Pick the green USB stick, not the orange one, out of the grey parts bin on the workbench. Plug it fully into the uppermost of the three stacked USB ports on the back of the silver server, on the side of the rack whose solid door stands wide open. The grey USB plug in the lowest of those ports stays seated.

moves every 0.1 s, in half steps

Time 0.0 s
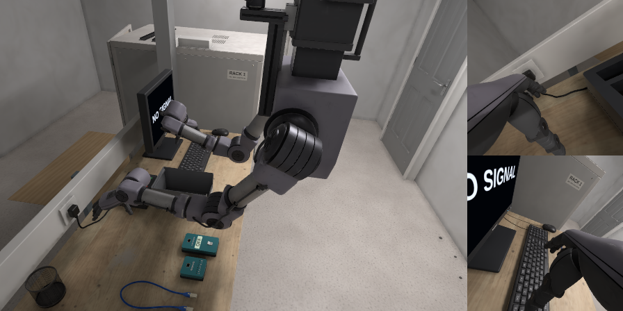C535 R450674539488599506544500590096t515488623i526605624m505606625r484606622l460602603e516656490 L397700437492599507600508503096t515512623i526395624m505394625r484394622l460398603e500651397

hold
Rm500498500
Rm500481499r501490501l500498501
Rm500456485r504458494l505476507
Rm500444462r505436467l511447495
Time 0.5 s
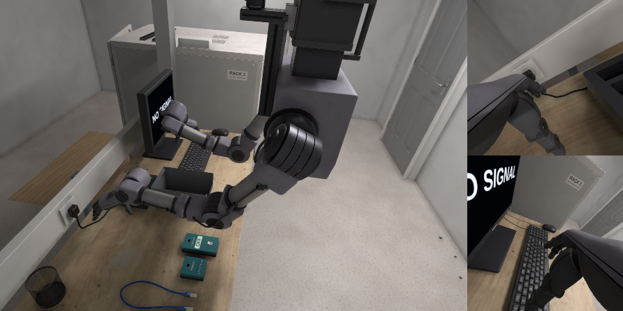C535 R450674539488599506544500590087t515488623i526605624m505575619r486580621l463589608e516656490 L397700437492599507600508503096t515512623i526395624m505394625r484394622l460398603e500651397

Ri500499500m500457456r504447447l512439468
Rm500480467r501475455l508459453
Rr500495477l502487464
Ri500501500m500498493r500499493l499501484
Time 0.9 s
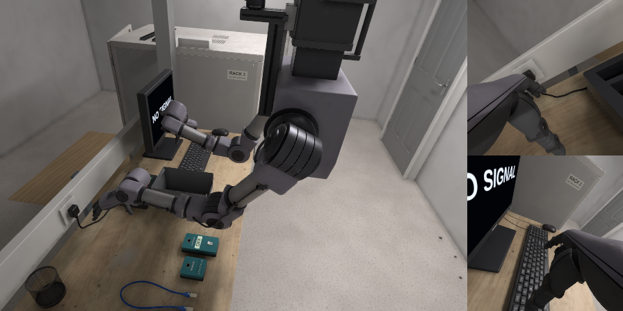C535 R450674539488599506544500590071t515488623i526604625m505544579r489540571l473536566e516656490 L397700437492599507600508503096t515512623i526395624m505394625r484394622l460398603e500651397

Ri500499500m500500495r500500495l500501494
Rt500503501i499492501l500500496 L499492473498496507500
R503500501499498503500t500507501i499488501 L498480431496492518500
R507502502t500510501i499488500 L499470405494490525500
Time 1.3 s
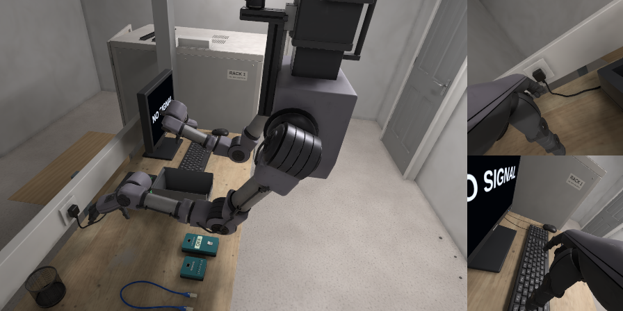C535 R450674539487599505543501590062t515492624i525595626m505544574r489540566l473537560e517656490 L397697427483598505598516507096t515512623i526395624m505394625r484394622l460398603e503654394

R512502504499498504500t500511501i499489496 L500464401493490528500
R510500505500496506500t500510498i499489491 L499458405491492529500
R510500505498496505500t500511493i499490487 L502450406489494531500
R510502505498496505500t500511489i499490488 L506444413488496532500
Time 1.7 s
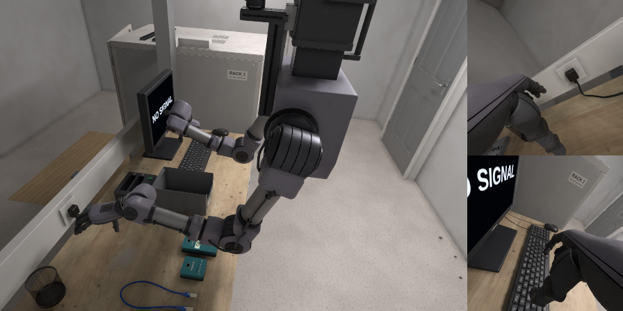C535 R452674540483599504541503591040t515507621i524580615m505544574r489540566l473537560e521658491 L396687406462592497592538510096t515512623i526395624m505394625r484394622l460398603e513660382

R509500508498496505500t500511486i499491493 L509436421486498534500
R510500505499496504500t500510490i499490497 L512432435486502534500
R510500505499496504500t500510494i499492499 L514426447487504536500
R510502505498496505500t500510498 L517422463489506535500
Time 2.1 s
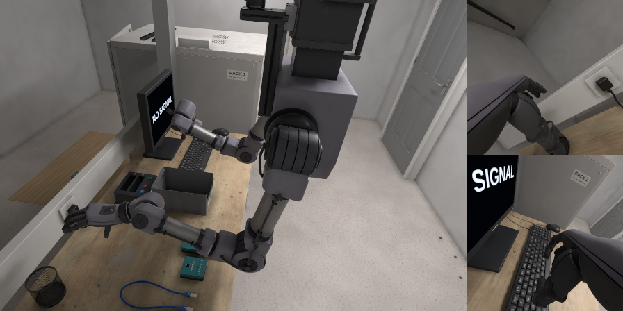C535 R454674541480598502538506592022t515519609i523569610m505544574r489540566l473537560e525659493 L398671392439579490579562504096t515512623i526395624m505394625r484394622l460398603e522663370

R510502505498496507500t500504498i499494498r500500499l500500499 L519420476491508535500
R510500505500496506500t501512497i499486494m500500497r500500497l500500498 L523418488491510537500
R510500505499496504500t500499500i500500501m500499500r500501500l500501500 L529420499493512536500
R509500508499496504500t500501501i500503502m500500501r500500501l500500501 L548444509494516532500
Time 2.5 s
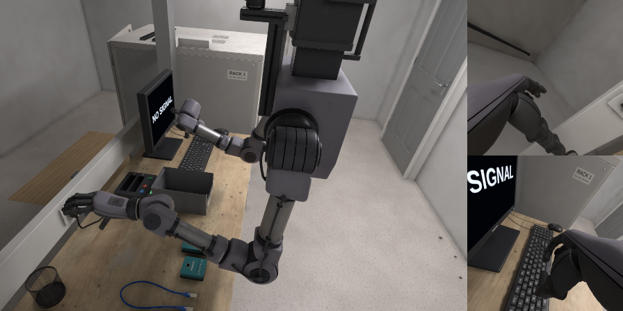C535 R456674543475597501534508594011t516527607i522562608m505543573r489540565l473538559e530660496 L404652391420559492559580494096t515512623i526395624m505394625r484394622l460398603e530663363

R509502508498496505500i501508503l500500501 L575476517495520529500
R512502504498498505500 L599500523496522525500
R512502504498498505500 L605506528497524522500
R510500505498496505500 L601506529499524517500
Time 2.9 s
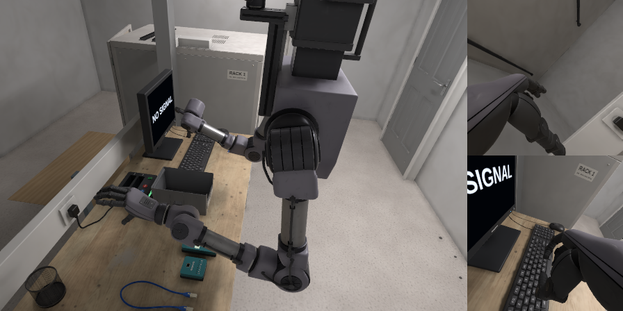C535 R458675544472596498532511594015t516525608i523567609m505544575r489540566l473538560e534661499 L424651396410544504542589482096t515512623i526395624m505394625r484394622l460398603e549662357

R510500505499496504500 L603504528501522515500
R511502507500496506500 L600494527503520514500
R510502505498496507500 L596478527503520516500
R508500504 L586458523504518518500
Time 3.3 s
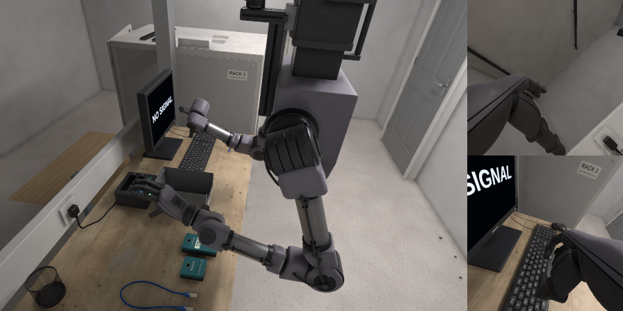C535 R461675545468595496529513595015t516525608i523567609m505544575r489540566l473538560e540661502 L445647403407533518529593478096t515512623i526395624m505394625r484394622l460398603e569657355

R506500504499498503500 L577442522506516517500e565472505
R503500503 L552452516505512513500e546480512
R503500501 L522480507e520492510
L501496502501502502500e503500503
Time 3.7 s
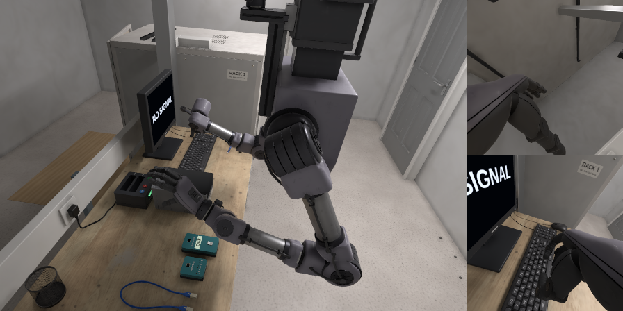C535 R461675545467594496528514595015t516525608i523567609m505544575r489540566l473538560e542661504 L454639406406525525520596479096t515512623i526395624m505394625r484394622l460398603e579652356

L498500501
hold
B499503500
B496511500
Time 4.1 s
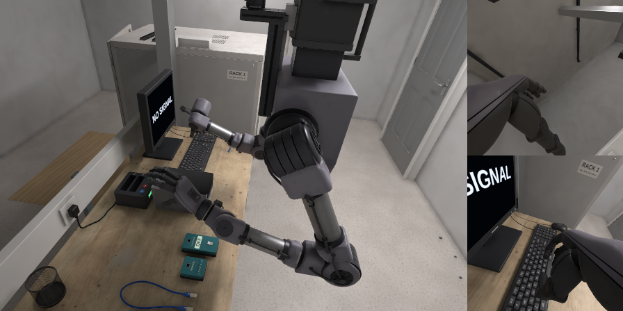C535 R461675545467594496528514595015t516525608i523567609m505544575r489540566l473538560e542661503 L454639406406525525520596479096t515512623i526395624m505394625r484394622l460398603e579652356

B492523499
B488534499
B485543499
B483551499
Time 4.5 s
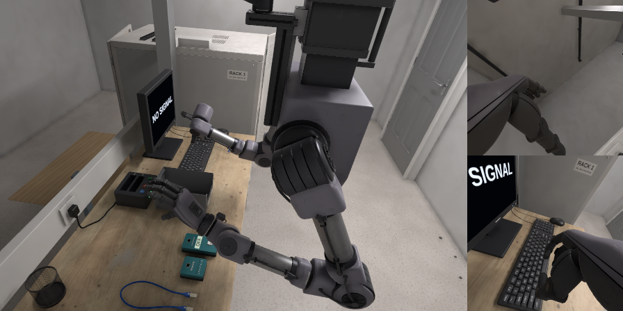C535 R465675529467594496528514595015t516525608i523567609m505544575r489540566l473538560e545661489 L457639389407525526520596479096t515512623i526395624m505394625r484394622l460398603e581652342

B481557498
B479560498
B479561498
B479561498
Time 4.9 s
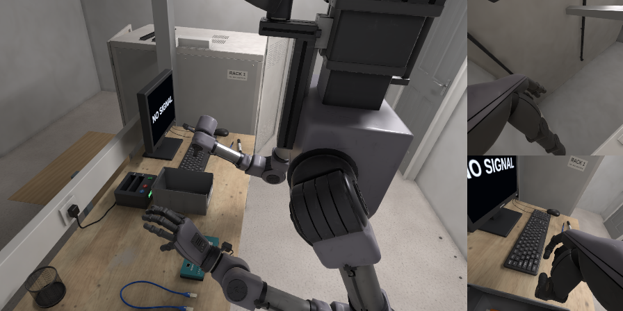C535 R471675502467594496529514595015t516525608i523567609m505544575r489540566l473538560e550661463 L463639363407525526519596479096t515512623i526395624m505394625r484394622l460398603e586652316

B480559498
B481554498
B484547499
B487538499
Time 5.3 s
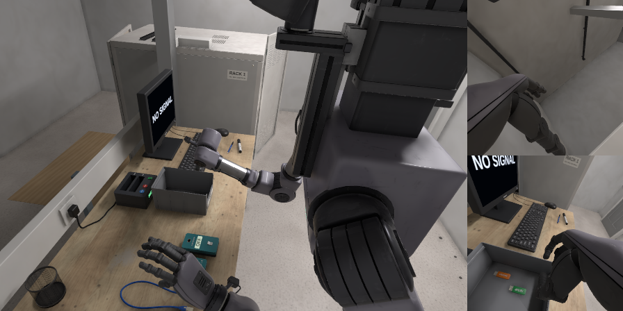C535 R476675479467594496529514595015t516525608i523567609m505544575r489540566l473538560e555661438 L467639339407525527519596479096t515512623i526395624m505394625r484394622l460398603e590652291

B490528499
B494517499
hold
hold
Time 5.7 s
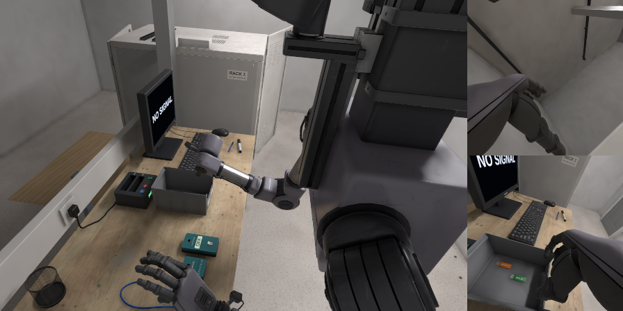C535 R477675472467594496529514595015t516525608i523567609m505544575r489540566l473538560e557661430 L468639333407525527519596479096t515512623i526395624m505394625r484394622l460398603e592652282

hold
hold
hold
hold
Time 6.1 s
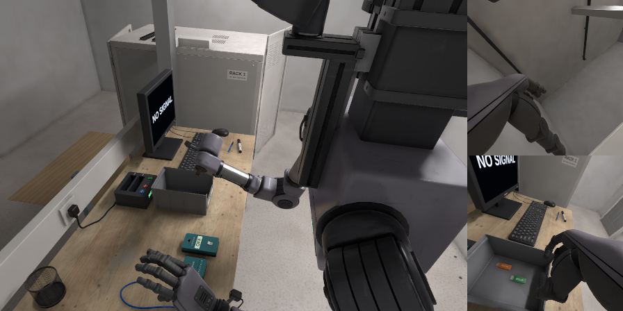C535 R477675473467594496529514595015t516525608i523567609m505544575r489540566l473538560e557661430 L468639334407525527519596479096t515512623i526395624m505394625r484394622l460398603e592652282

R498502501
R488518502498500494500
R475538502494498487500
R460560505492498482500
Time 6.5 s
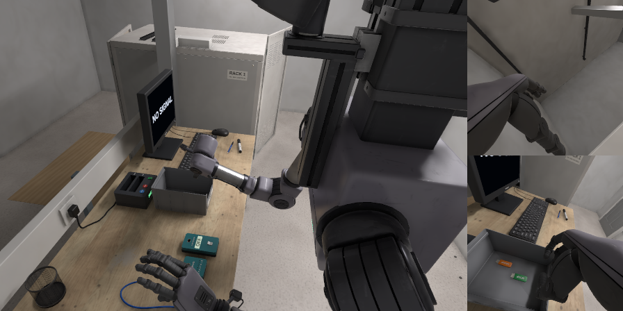C535 R474681473473596493529515594015t516525608i523567609m505544575r489540566l473538560e554661429 L468639334407525527519596479096t515512623i526395624m505394625r484394622l460398603e592652282

R451576506490498476500
R455580505492498477500
R466574505495498480500
R480560503497498486500
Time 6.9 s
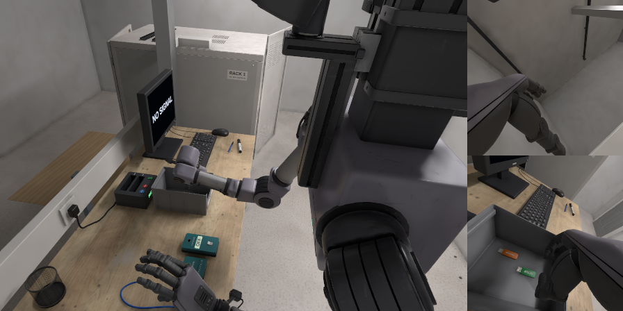C535 R466697474489599488530515594015t516525608i523567609m505544575r489540566l473538560e540658427 L468639334407525527519596479096t515512623i526395624m505394625r484394622l460398603e592652282

R488542502499498492500
R494522500
hold
R500500500500500500500
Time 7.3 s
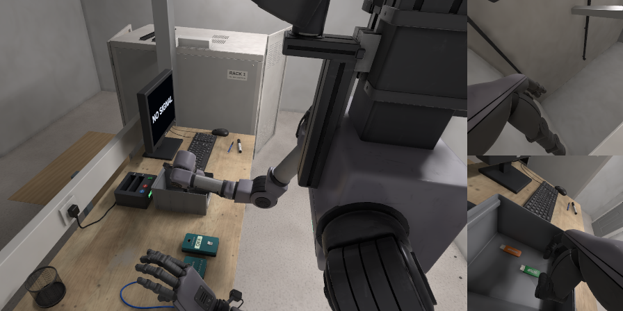C535 R465701474491599487530515594015t516525608i523567609m505544575r489540566l473538560e537657426 L468639334407525527519596479096t515512623i526395624m505394625r484394622l460398603e592652282

hold
hold
R500500500 L500494500e500494500
R500502500e502486499 L500484500e500484500
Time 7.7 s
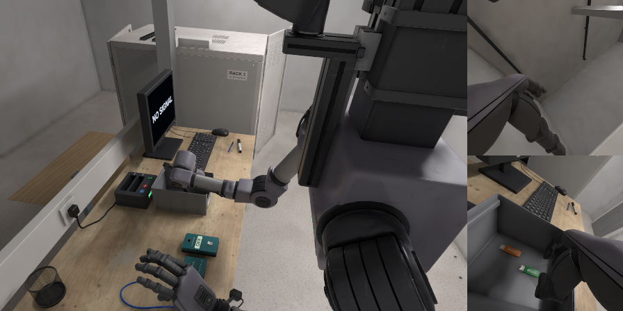C535 R465701474492599487530515594015t516525608i523567609m505544575r489540566l473538560e537656426 L468638334407525527519596479096t515512623i526395624m505394625r484394622l460398603e592652282

Re501476497 L500476500e500476500
Re501472497 L500472500e500470500
R500500500e501470497 L500470500e501470502
R500498500e499474498 L500474500e501474502
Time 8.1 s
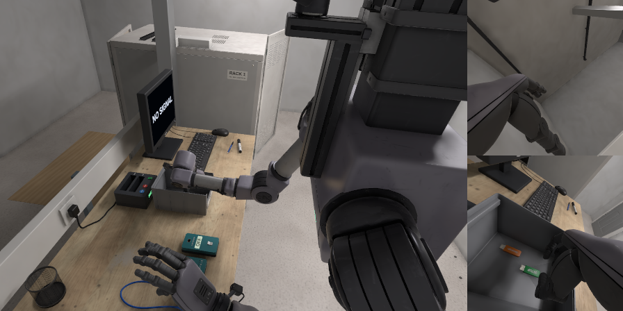C535 R465702474492599487530515594015t516525608i523567609m505544575r489540566l473538560e537651425 L468632333407525527519596479096t515512623i526395624m505394625r484394622l460398603e592646282

Re500482500 L500482500e501482502
Le500492500
hold
hold
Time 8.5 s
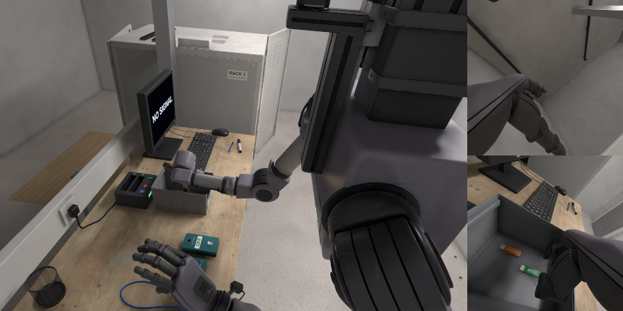C535 R465701474491599487530515594015t516525608i523567609m505544575r489540566l473538560e537648425 L468630333407525527519596479096t515512623i526395624m505394625r484394622l460398603e592643282

hold
R501524502
R501550502
R503560501
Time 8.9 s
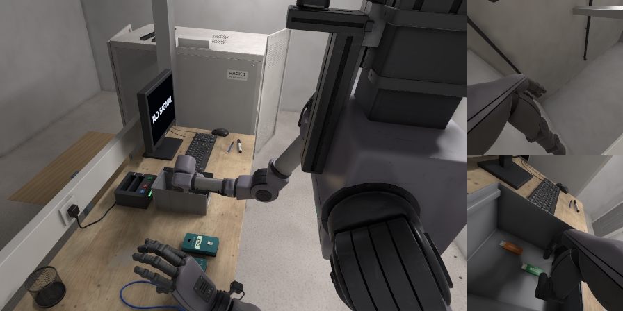C535 R465708474492599487530515594015t516525608i523567609m505544575r489540566l473538560e537648425 L468630333407525527519596479096t515512623i526395624m505394625r484394622l460398603e592644282

R501556502
R501550504
R502542506
R501532504
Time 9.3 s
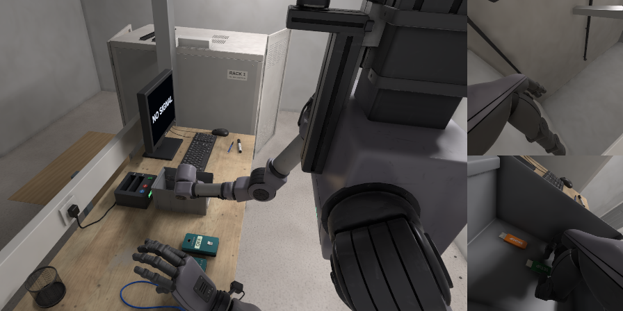C535 R465719475492599487530515594015t516525608i523567609m505544575r489540566l473538560e534647425 L468630333407525527519596479096t515512623i526395624m505394625r484394622l460398603e592644282

R501520502
R501514502
R501512502
Ri500501501
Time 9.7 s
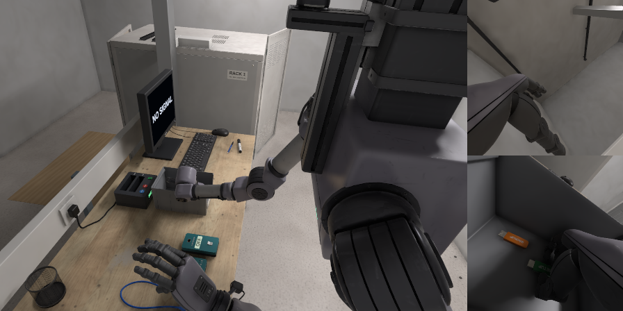C535 R465721476491599488530514594014t516525608i523565608m505544575r489540566l473538560e533647425 L468630334407525527519596479096t515512623i526395624m505394625r484394622l460398603e592644282

R501506497498500501500 L500500500
Ri500503503
Ri500504503
Rt500502500i500501503
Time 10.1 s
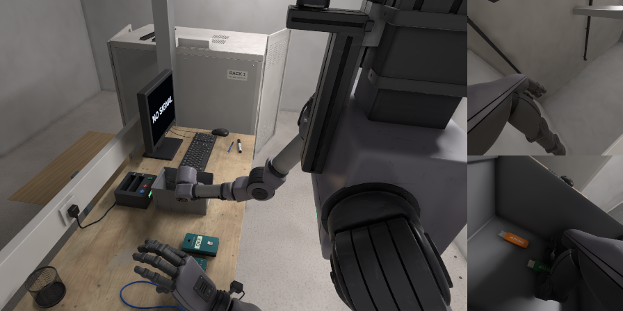C535 R465721476491599488530515594014t516525608i523565608m505544575r489540566l473538560e533647425 L468630334407525527519596479096t515512623i526395624m505394625r484394622l460398603e592644282

Rt500505500i500497502
Rt500505500
Rt500504500i500496501
Rt500503500i500496501
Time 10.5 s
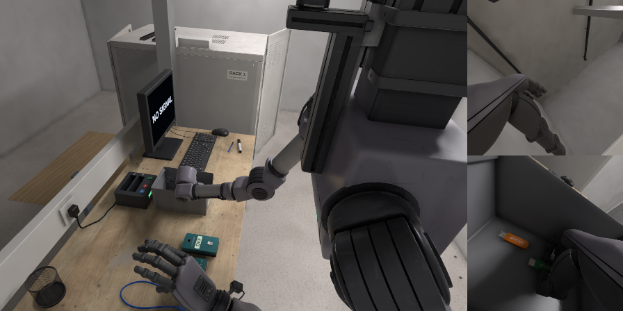C535 R465721476491599488530515594007t516530608i522561608m505544575r489540566l473538560e533647425 L468630334407525527519596479096t515512623i526395624m505394625r484394622l460398603e592644282

Rt500499500
Rt500497500i500497501
R502506495t500500499i500500501m500500499r500500499
Rt501504498i500499499m500500497r500500497l500500498
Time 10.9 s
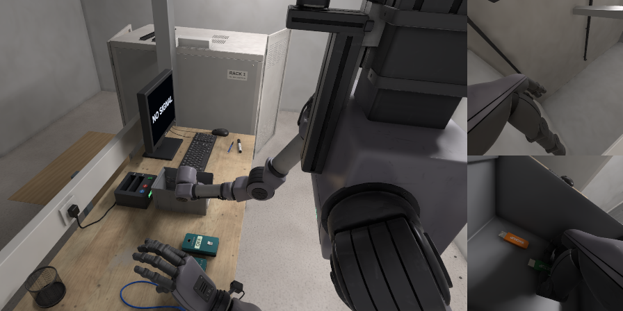C535 R465721476491599487530515594007t515529608i522558608m505544574r489540566l473538560e533647425 L468630334407525527519596479096t515512623i526395624m505394625r484394622l460398603e592644282

hold
Rt501506499i500498500m500500497r500500497l500500497
Rt500504499i500497500m500500497r500500497
Rm500500497l500500498
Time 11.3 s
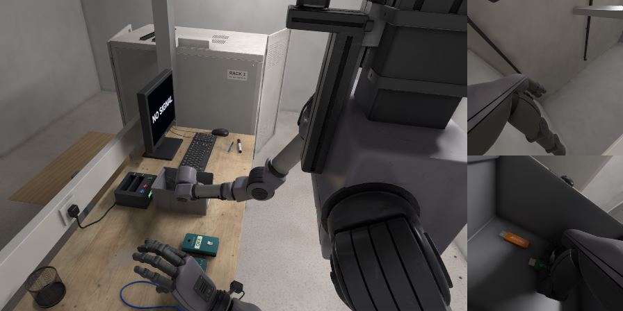C535 R465721476491599487530515594005t516531608i522559608m505544570r489540562l473538556e533647425 L468630334407525527519596479096t515512623i526395624m505394625r484394622l460398603e592644282

R503498497t500503499m500500497r500500497l500500498
R503490497m500500497r500500497l500500498
R501484497t501504499i500496498m500500497l500500498
R498478501
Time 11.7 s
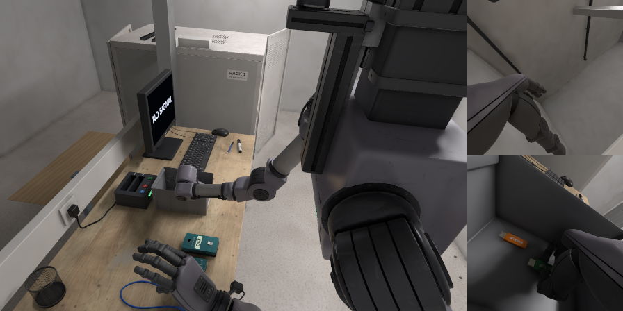C535 R465719475491599487530515594005t515531608i522558609m505544566r489540559l473538554e534647425 L468630334407525527519596479096t515512623i526395624m505394625r484394622l460398603e592644282

R500472500m500501498r500501499l500501498
R499464498
R503446497501502502500
R508428499502502506500m500500499r500502499l500501499
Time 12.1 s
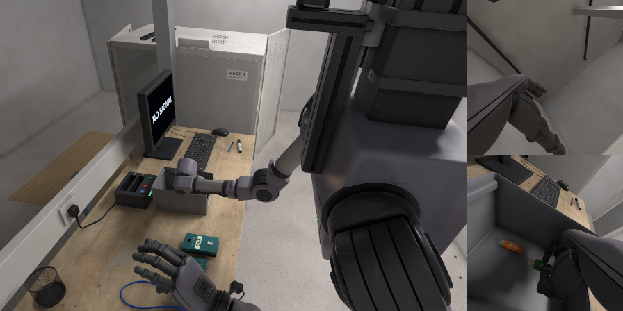C535 R465711475490599487530515594005t515531608i522558609m505545565r488541558l473538553e537648425 L468630333407525527519596479096t515512623i526395624m505394625r484394622l460398603e592644282

R520414502501502510500
R533406504501502516500
R544416506501502516500
R557430506501502515500
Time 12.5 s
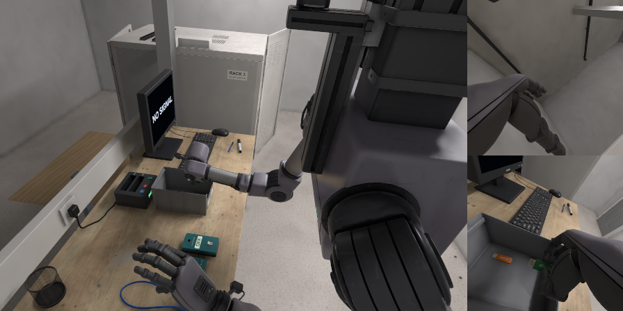C535 R473690476478597489530517594005t515531608i522558609m505545564r488543557l472539552e550651429 L468630333407525527519596479096t515512623i526395624m505394625r484394622l460398603e592644282

R573458509499502511500
R589486512500500506500
R602506514
R606514513
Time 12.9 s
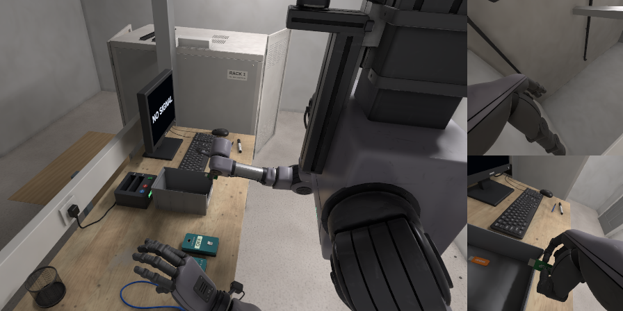C535 R493687479474596490530518594005t515531608i522558608m505545564r488543557l472539552e573650438 L468630333407525527519596479096t515512623i526395624m505394625r484394622l460398603e591644282

R608518514
R604518515
R602520514
R601524512499500498500
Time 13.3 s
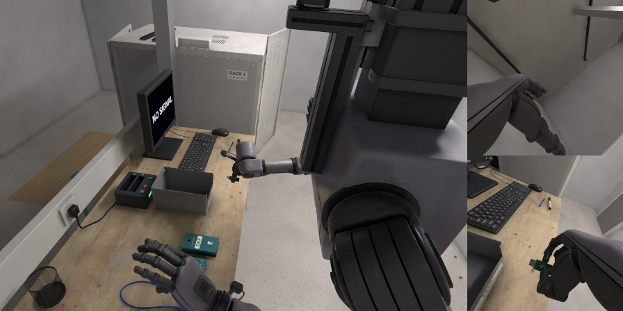C535 R515691482474596490530518594005t515531608i522558608m505545564r488543557l472539552e599637451 L468630334407525527519596479096t515512623i526395624m505394625r484394622l460398603e591644282

R579540509498500494500
R560562507496498489500
R535584503497498484500
R517594501498498482500
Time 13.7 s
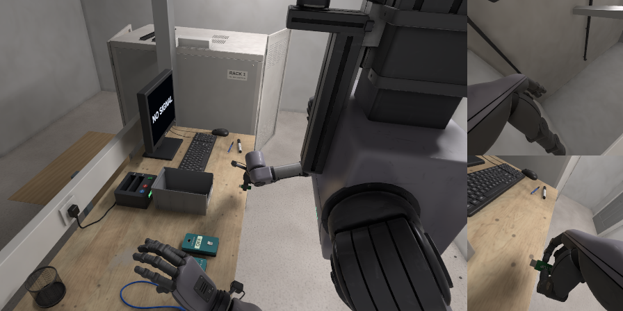C535 R527704483481598488530517594005t515531608i522558608m505545564r488543557l472539552e607634450 L468630334407525527519596479096t515512623i526395624m505394625r484394622l460398603e592644282

R506582498499498484500
R504562499499498485500
R502532499
R499510498
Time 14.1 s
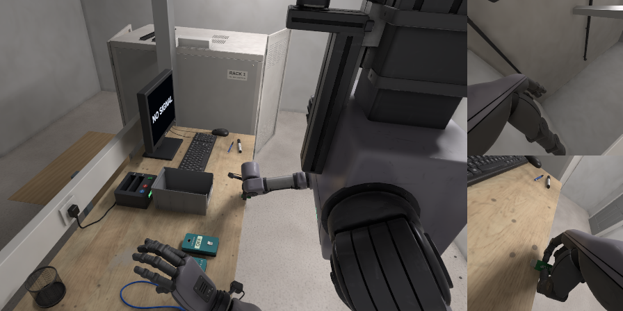C535 R528717482491599487531516594005t515531608i522558608m505545564r488543557l472539552e600642441 L468630333407525527519596479096t515512623i526395624m505394625r484394622l460398603e592644282

hold
hold
hold
hold
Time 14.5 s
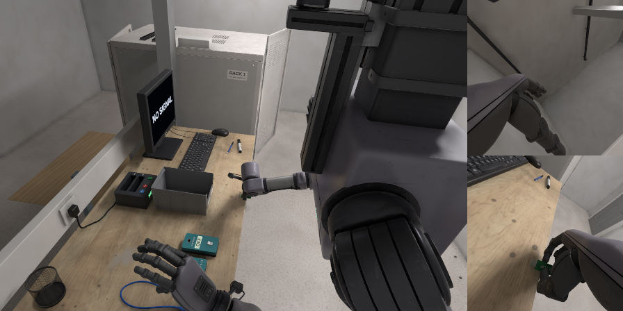C535 R528717483491599487531515594005t515531608i522558608m505545564r488543557l472539552e600642441 L468630334407525527519596479096t515512623i526395624m505394625r484394622l460398603e592644282

R501510502
R499518504
R499520503
R500516500
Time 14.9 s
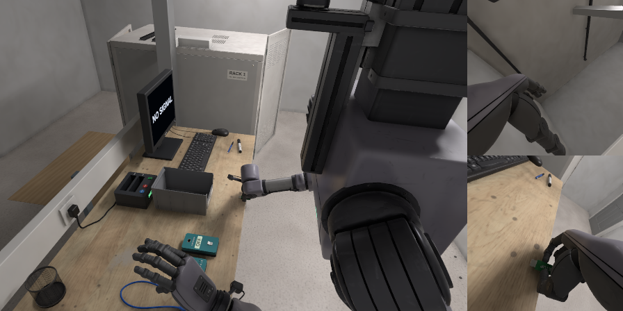C535 R528721483491599487531515594005t515531608i522558608m505545564r488543557l472539552e599643440 L468630334407525527519596479096t515512623i526395624m505394625r484394622l460398603e592644282

R502512499
R500506500
hold
R500502500
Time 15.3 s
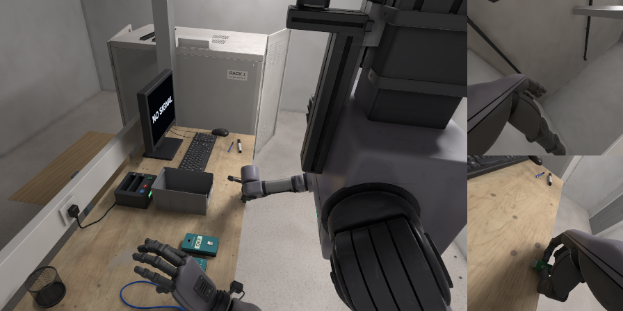C535 R528722483491599487531515594005t515531608i522558608m505545564r488543557l472539552e598644439 L468630334407525527519596479096t515512623i526395624m505394625r484394622l460398603e592644282

hold
hold
Rt500502500i500498500
Rt500500501i500499500
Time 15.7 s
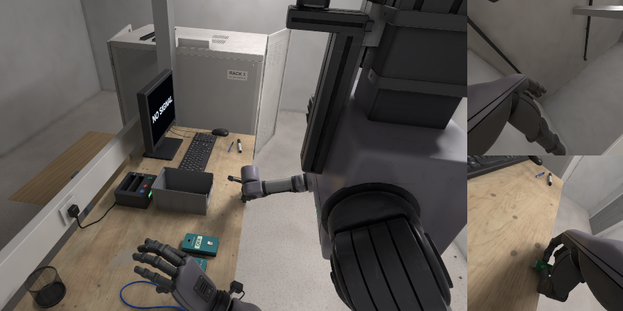C535 R528722483491599487531515594005t515531608i522558609m505545564r488543557l472539552e598644439 L468630334407525527519596479096t515512623i526395624m505394625r484394622l460398603e592644282

Rt500499500i500501500
hold
Rt500498500i500502500
Rt500498500i500502500
